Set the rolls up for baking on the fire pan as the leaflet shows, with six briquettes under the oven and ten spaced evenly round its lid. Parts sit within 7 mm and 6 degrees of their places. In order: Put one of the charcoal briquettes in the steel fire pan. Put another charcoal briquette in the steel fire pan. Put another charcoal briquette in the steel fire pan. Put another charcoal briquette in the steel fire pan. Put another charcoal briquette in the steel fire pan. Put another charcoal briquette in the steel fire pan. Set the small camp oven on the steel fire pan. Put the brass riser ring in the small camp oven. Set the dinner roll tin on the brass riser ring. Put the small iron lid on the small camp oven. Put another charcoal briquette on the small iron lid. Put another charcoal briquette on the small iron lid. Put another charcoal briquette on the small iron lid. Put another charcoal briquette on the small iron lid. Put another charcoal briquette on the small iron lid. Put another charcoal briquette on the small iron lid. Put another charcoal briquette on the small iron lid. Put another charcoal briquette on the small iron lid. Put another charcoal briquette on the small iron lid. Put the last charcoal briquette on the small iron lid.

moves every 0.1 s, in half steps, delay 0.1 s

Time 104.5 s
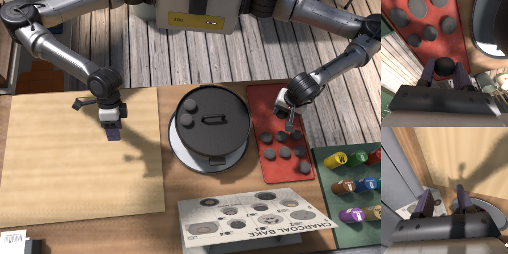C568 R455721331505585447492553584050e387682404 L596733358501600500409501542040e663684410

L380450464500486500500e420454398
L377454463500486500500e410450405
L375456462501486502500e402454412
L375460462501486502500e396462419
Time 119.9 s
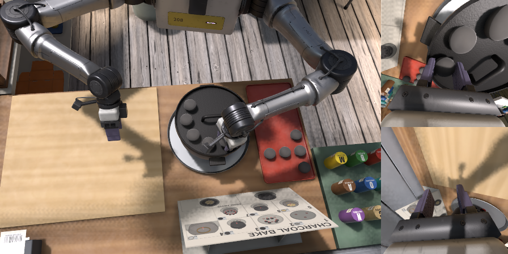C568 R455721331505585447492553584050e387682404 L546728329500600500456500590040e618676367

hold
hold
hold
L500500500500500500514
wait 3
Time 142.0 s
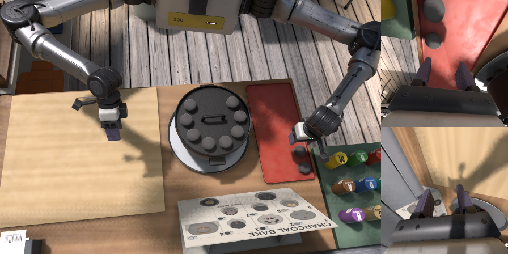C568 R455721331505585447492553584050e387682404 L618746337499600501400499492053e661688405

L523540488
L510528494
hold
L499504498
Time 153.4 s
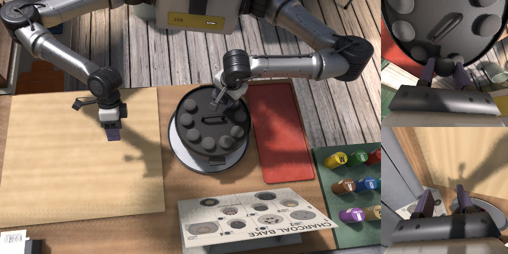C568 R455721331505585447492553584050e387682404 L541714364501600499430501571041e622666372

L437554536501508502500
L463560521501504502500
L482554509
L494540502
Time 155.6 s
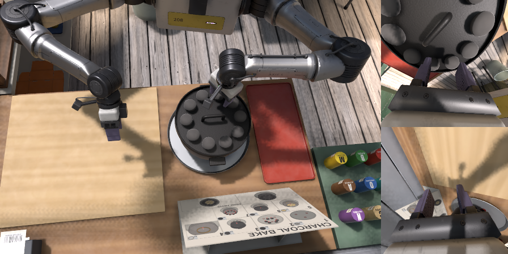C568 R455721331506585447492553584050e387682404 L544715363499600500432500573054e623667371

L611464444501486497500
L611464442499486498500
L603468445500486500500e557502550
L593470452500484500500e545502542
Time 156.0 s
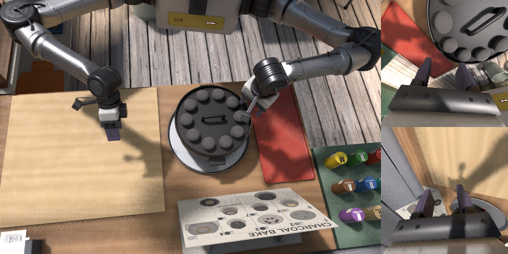C568 R455721331506585447492553584050e387682404 L567707352500600500425500566054e640669383

L577476460499486498500e532504530
L562480466499486498500e522504521
L544486476499488498500
L530492484499492498500
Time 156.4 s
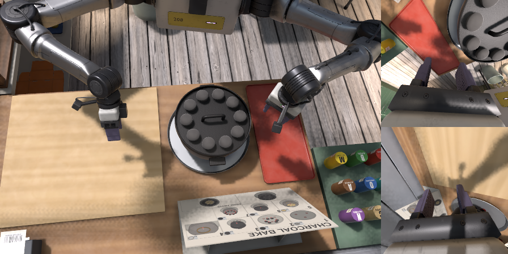C568 R455721331506585447492553584050e387682404 L583702344499600500418499558054e648670391

L516496491
hold
hold
hold
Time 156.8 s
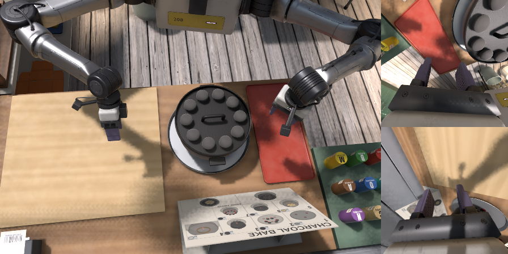C568 R455721331505585447492553584050e387682404 L586702342500600500417500556054e649670392

hold
hold
hold
hold
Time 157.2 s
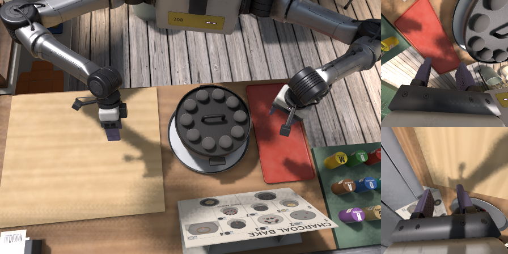C568 R455721331505585447492553584050e387682404 L586702342500600500417500556054e649670392

hold
hold
hold
hold
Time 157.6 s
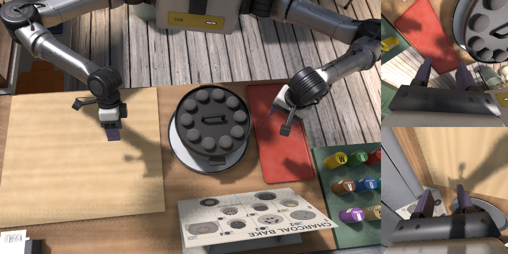C568 R455721331505585447492553584050e387682404 L586702342500600500417500556054e649670392

done
